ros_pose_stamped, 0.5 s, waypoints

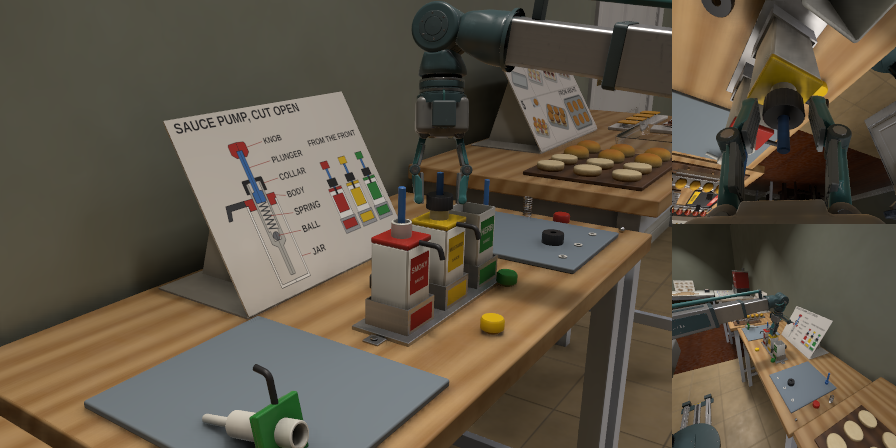R 697 110 163, -13 20 -97, -84 -55 0, 46. Base. Camera 225 993 425, 57 -77 -29, -80 -59 -1
pose: {position: {x: 0.6975, y: 0.1104, z: 0.1632}, orientation: {x: -0.873, y: 0.473, z: 0.105, w: 0.058}}
gripper: {position: 0.0459}
base: {forward: 0.0000, left: 0.0000, turn_left: 0.000}

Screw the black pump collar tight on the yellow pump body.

pose: {position: {x: 0.6964, y: 0.1120, z: 0.1630}, orientation: {x: -0.879, y: 0.476, z: 0.013, w: 0.006}}
